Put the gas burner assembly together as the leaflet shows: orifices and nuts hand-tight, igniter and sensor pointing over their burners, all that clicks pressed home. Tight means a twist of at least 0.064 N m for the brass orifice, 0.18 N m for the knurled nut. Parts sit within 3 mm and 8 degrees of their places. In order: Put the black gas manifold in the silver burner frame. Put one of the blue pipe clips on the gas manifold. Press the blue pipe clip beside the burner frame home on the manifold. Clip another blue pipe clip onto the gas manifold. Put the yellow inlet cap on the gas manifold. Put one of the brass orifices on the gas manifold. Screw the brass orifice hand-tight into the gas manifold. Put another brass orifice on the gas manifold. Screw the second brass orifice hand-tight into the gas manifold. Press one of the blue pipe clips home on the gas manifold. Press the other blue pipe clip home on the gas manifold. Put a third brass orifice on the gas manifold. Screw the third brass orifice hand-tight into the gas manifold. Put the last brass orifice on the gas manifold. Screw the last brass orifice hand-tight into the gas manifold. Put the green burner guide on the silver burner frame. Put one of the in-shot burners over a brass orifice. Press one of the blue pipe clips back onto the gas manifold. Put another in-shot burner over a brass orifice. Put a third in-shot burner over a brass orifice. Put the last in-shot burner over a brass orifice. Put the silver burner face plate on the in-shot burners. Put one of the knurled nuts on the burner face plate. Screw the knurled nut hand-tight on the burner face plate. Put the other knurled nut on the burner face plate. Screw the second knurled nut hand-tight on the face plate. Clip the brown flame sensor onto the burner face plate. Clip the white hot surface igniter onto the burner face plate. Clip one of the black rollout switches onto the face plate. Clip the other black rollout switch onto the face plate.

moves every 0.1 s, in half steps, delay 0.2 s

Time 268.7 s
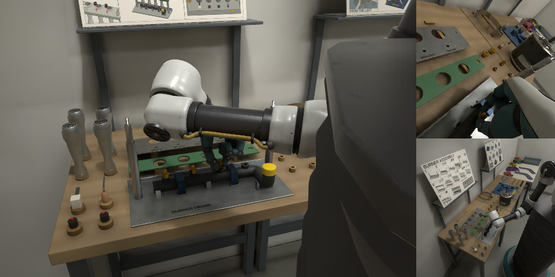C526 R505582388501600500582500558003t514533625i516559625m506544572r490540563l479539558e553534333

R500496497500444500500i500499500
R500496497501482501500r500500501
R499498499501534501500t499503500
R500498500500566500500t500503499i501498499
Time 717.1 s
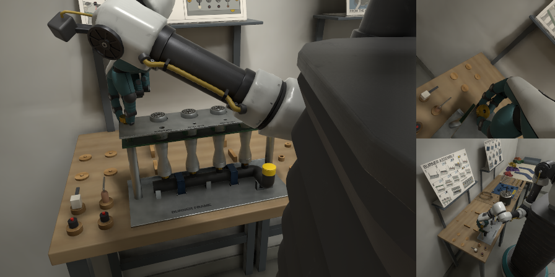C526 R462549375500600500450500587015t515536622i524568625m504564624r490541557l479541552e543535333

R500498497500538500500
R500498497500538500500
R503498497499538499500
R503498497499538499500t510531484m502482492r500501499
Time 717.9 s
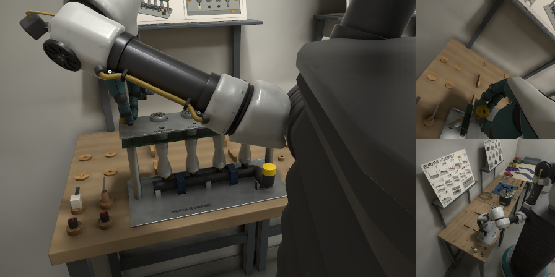C526 R462549375500600500493500600014t510537622i526566625m507565624r490543556l478542551e533533327

hold
R501498496500502500500t513532483i495479492
R501496496500508500500
R501496496500516500500t514532483
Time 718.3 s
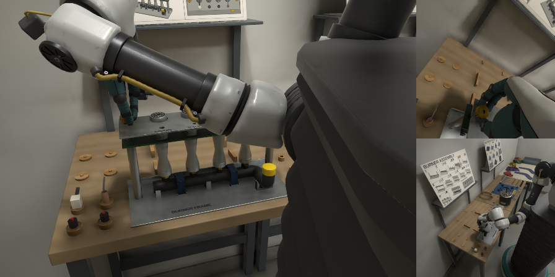C526 R462549375500600500495500600014t510537622i526566625m507565624r490543556l478542551e533533327

R501498496499520499500
R501498496499520499500
R501496496500514500500t516532483i495478492
hold
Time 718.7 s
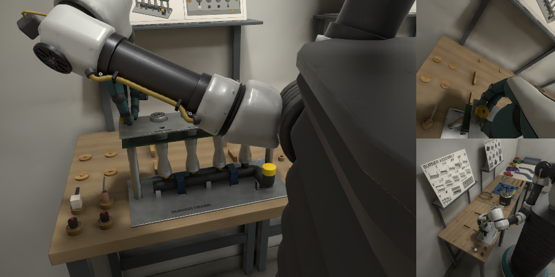C526 R462549375500600500503500600014t510537622i526567625m507565624r490543556l478542551e531532327

Ri495477491m499489495
Ri496476490m499493497
Ri497474490m500501502
R499498499500500500500
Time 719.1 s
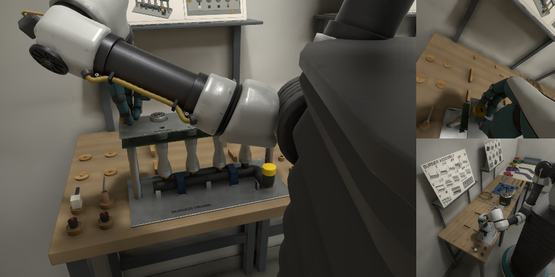C526 R463549375500600501509499600008t514538622i524569625m506554620r490543556l478542551e530532327

hold
R496498499i495472489m500499500
hold
Rt511528486i495476491
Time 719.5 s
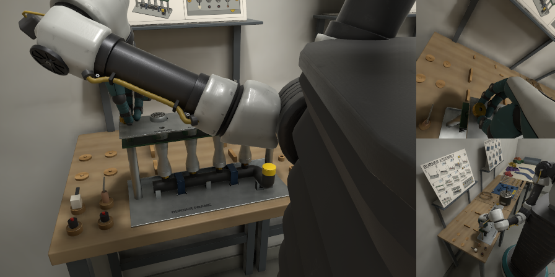C526 R463549375501600501510499600008t515538622i526569625m506555621r490543556l478542551e531532327

Rt505513495i497488497m500501500
Rt500499500i501500500
Rt500498500i501502500m500503500
Rt501496500i501504500m500505501
Rt501488501i499508500m500513502r500498502l500499501
Rt501485502i499508500m501517503r500498506l500500503
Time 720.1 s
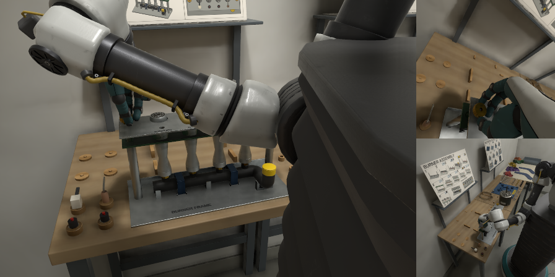C526 R463549375501600501510499600012t514536622i526571625m506555621r490543556l478542551e530532327

Rt500490502i498507500m501516503r500500505l500499504
Ri498504500m500506502r500500503l501497504
Ri499496500m500500501r500499506l501498506
Ri500495500m500497500r500499505
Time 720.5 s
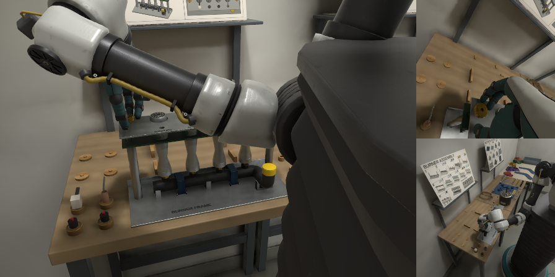C526 R462549375500600501509499600037t515523624i524579625m507572624r490541560l478541554e530532327

Ri500495500m500498500
Ri500495500
Rt500504500i500498500m500498500
R499494499t501511498i500496499m500495498r500500497l500500497
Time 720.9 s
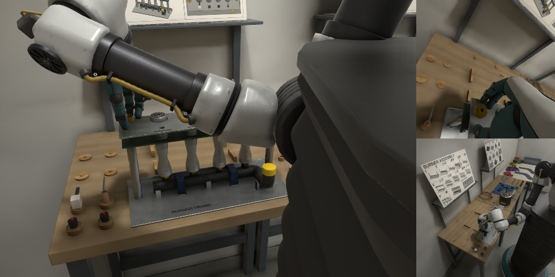C526 R463549375500600500509500600036t515523624i524576625m507572625r490540566l479539560e530532327

R497478500500500500500t500499500i500499500m500501500r500500499l501500500
R497466500i500499500m500502500r500500501
R497470500m500503501l500500501
hold
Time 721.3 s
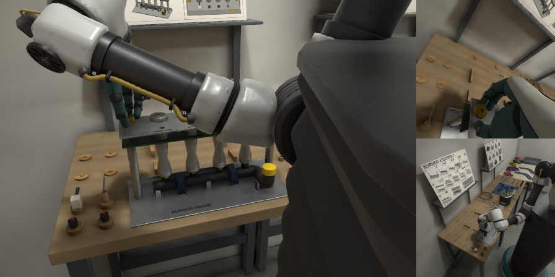C526 R462548375500600500509500600026t516529623i523572625m506569624r490540564l479539558e529532327

R500496497
hold
hold
hold
hold
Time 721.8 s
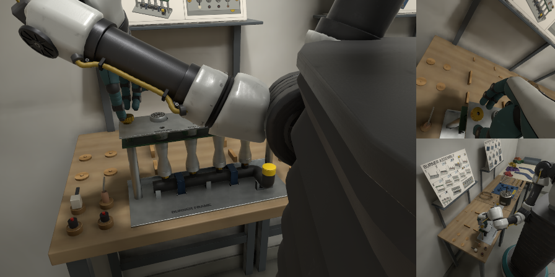C526 R462544375500600500509500600034t515522624i523572625m507572625r490540566l478539559e528531328

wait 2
Ri500501500
Rt500495501i499507502m499494497
Rt500483502i497519502m498482484
Rt500473500i496524500m499473464
Rt500472498i494525497m501481462
Ri494516497m501493470
Rm501498488
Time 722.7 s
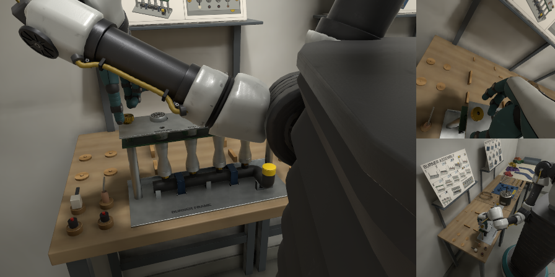C526 R462544375500600500509500600049t515506626i521590627m505551606r490540566l478539559e528531328

Rm500499494
Rm500500496
Rt500499500
Rm500500499
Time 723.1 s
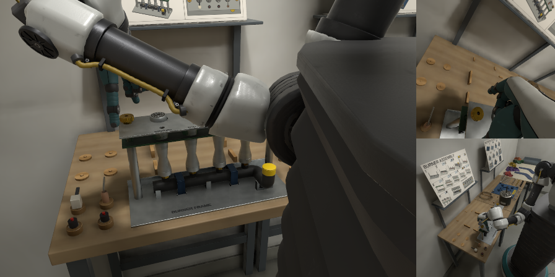C526 R462544375500600500509500600070t515489623i515605624m506543577r490540566l478539559e528531328

hold
hold
R482506505499486504500
R465516514499470507500
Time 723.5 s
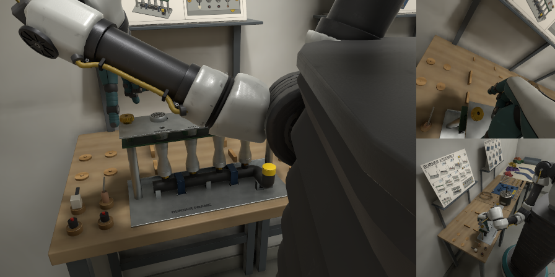C526 R462544375500600500509500600071t515488623i515604624m506544574r490540566l478539559e528531328

R455522521497460509500
R455524521497460509500
R455522521496460510500
R459522516496460510500
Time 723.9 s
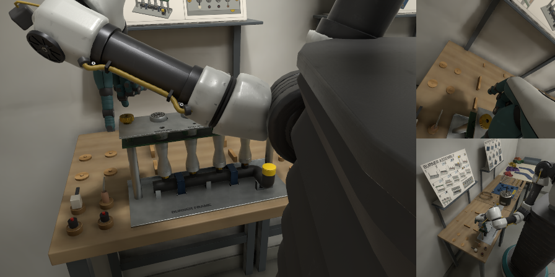C526 R456547377497600499494501600071t515488623i515604624m506544575r490540566l478539559e529532331

R462518516496458510500
R465518514496458510500t500504501i500497501
R468516513495458509500t500510503i500490503m500500499r500500499
R471518513495460509500t500503501i500496501m500500499r501500500
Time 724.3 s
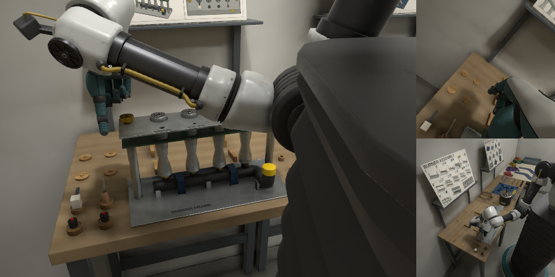C526 R449552381493600495471503596071t515488623i515604624m506544575r490540566l478539559e532532338

R472516512493460507500t500507501i500496501r500500499
R476514510493460507500t500517502i500487502m500500497r500500498l501500498
R478510509494458506500t500502500i500502499m500500501r499500500l501500500
R480510506494458506500t500503499i500500498r500500501l500500501
